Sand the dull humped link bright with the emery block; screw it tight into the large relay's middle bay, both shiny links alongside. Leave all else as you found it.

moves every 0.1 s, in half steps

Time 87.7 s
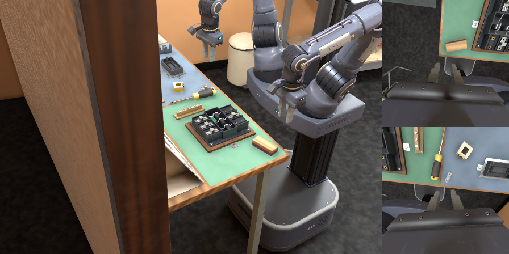C539 R515721637500600500437500577028e563631690 L578720535500600500449500586028e646631558

R482490559501526502500
R487492544500518500500
R492494529500512500500
hold
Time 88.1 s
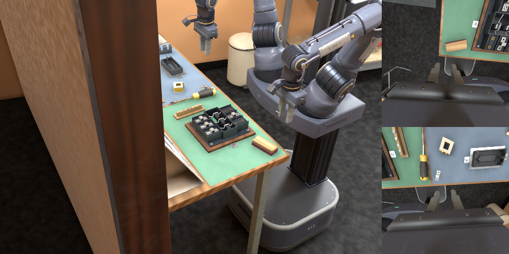C539 R512720647500600500449500586028e566632696 L578720535500600500449500586028e646631558

hold
R501500502
hold
B500499500
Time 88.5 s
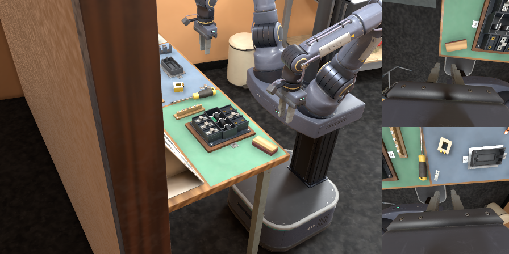C539 R512720647500600500450500586028e566632696 L578720535500600500449500586028e646631558

B499495502
B498487506
B497479510
R500500504 B496472513
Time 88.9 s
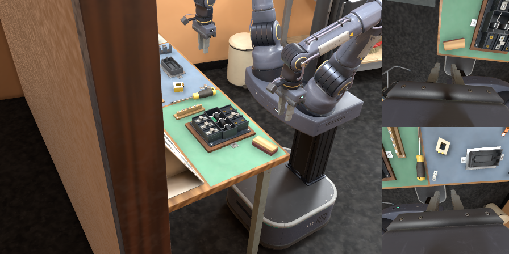C539 R510720650500600500448500585028e563632700 L578720539500600500448500585028e646631563

B494464517
B493457520
B493451523
B493446525
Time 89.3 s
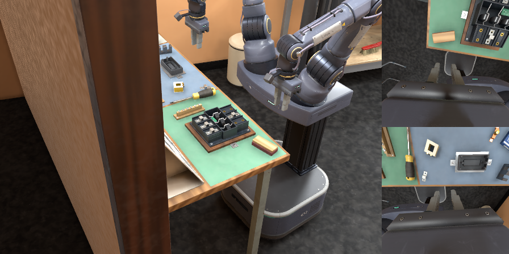C539 R502720661500600500443500582028e552632713 L576720554500600500443500582028e643631582

B492442527
B491437529
B491433531
B491433531
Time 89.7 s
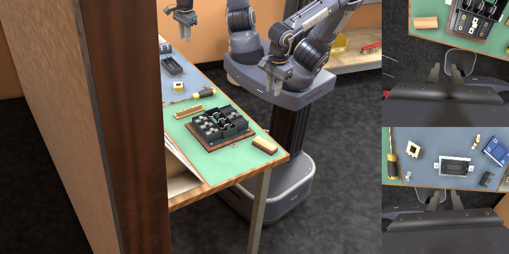C539 R489720676500600500436500577028e534632732 L572719576500600500436500577028e636631610

B491430532
B491432531
B491431533
B491433531
